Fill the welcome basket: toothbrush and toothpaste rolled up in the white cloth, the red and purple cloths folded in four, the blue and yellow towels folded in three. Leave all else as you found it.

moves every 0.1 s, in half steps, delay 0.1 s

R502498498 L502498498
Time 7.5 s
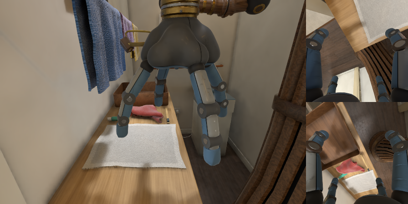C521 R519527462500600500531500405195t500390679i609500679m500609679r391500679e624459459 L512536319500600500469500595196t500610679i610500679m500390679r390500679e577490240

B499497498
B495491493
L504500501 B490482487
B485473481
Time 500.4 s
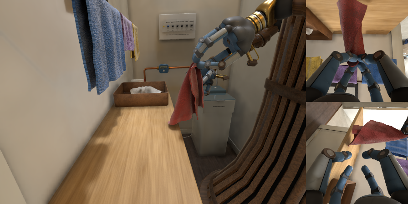C521 R550554434439528426436427525048t500466679i533500679m500533679r467500679e680479490 L539514384417555504537560429007t500515675i512502674m497488674r486499675e647482291

R518498514480496506500t500501500i499500500 L497464516499498504500
R516500513483496505500m500499500 L497470514499498504500t500495498
R514500511485496503500 L498474512
R511500506487496502500 L498478510500498502500
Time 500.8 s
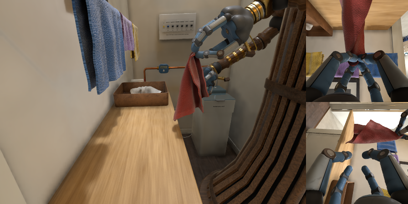C521 R554553437440514421439428533047t500467679i533500679m500533679r467500679e678481488 L538507387416554502537560429007t500514675i512502674m497488674r486499675e645485295

R509500506489498502500 L498484508500498502500t500494497m503508495r511501494
L499492504500500502500i491498495
Lm503509495
hold
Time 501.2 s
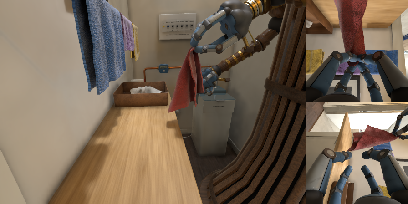C521 R555553438441508420439430537046t500467679i533500679m500533679r467500679e677482487 L538504388415553501536560429006t500514675i512502674m497488674r486499675e644486297

hold
hold
hold
R500500498 L498500498
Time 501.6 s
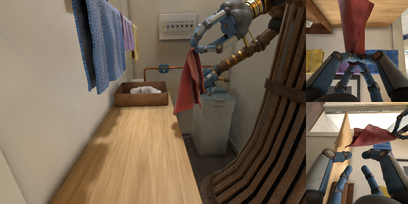C521 R555553438441508420439430537046t500467679i533500679m500533679r467500679e677482487 L538504388415552501536560429006t500514675i512502674m497488674r486499675e644486297

R501502496500498500500
hold
hold
hold
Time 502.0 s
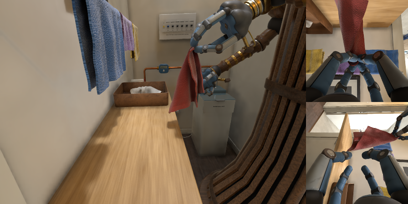C521 R555554437442508419439430536046t500467679i533500679m500533679r467500679e677482487 L537504388415552501536560429006t500514675i512502674m497488674r486499675e644486297

hold
hold
hold
hold
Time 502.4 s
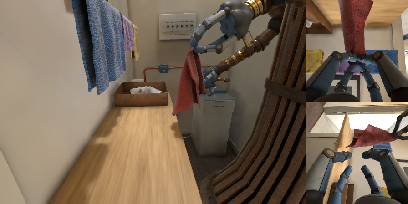C521 R555554437442508419439430536046t500467679i533500679m500533679r467500679e677482487 L537504388415552501536560429006t500514675i512502674m497488674r486499675e644486297

hold
hold
hold
hold
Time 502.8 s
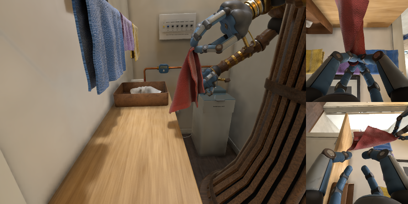C521 R555554437442508419439430536046t500467679i533500679m500533679r467500679e677482487 L537504388415552501536560429006t500514675i512502674m497488674r486499675e644486297

hold
hold
hold
hold
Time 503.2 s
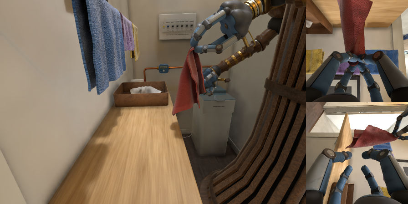C521 R555554437442508419439430536046t500467679i533500679m500533679r467500679e677482487 L537504388415552501536560429006t500514675i512502674m497488674r486499675e644486297

hold
hold
hold
hold
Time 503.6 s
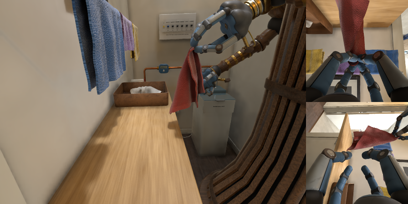C521 R555554437442508419439430536046t500467679i533500679m500533679r467500679e677482487 L537504388415552501536560429006t500514675i512502674m497488674r486499675e644486297

hold
hold
hold
hold
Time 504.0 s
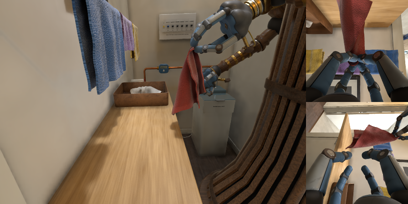C521 R555554437442508419439430536046t500467679i533500679m500533679r467500679e677482487 L537504388415552501536560429006t500514675i512502674m497488674r486499675e644486297

hold
hold
hold
hold
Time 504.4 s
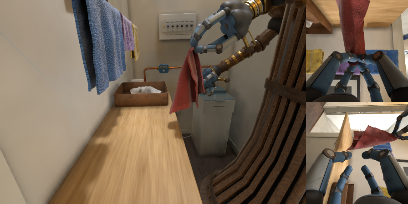C521 R555554437442508419439430536046t500467679i533500679m500533679r467500679e677482487 L537504388415552501536560429006t500514675i512502674m497488674r486499675e644486297

hold
hold
hold
hold
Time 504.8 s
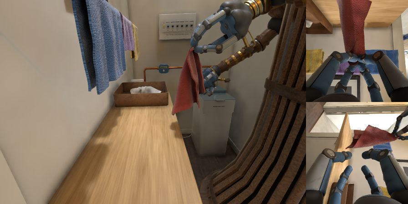C521 R555554437442508419439430536046t500467679i533500679m500533679r467500679e677482487 L537504388415552501536560429006t500514675i512502674m497488674r486499675e644486297

hold
hold
hold
L493500494501504506500
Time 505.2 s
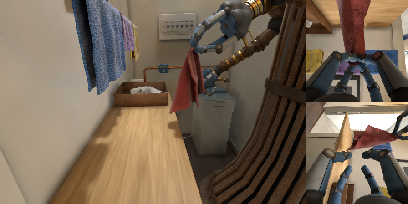C521 R555554437442508419439430536046t500467679i533500679m500533679r467500679e677482487 L537504388415552501536560429006t500514675i512502674m497488674r486499675e644486297

L486498491502508511500
L478496485505510515500
L475496483506512522500
L471496482505516524500
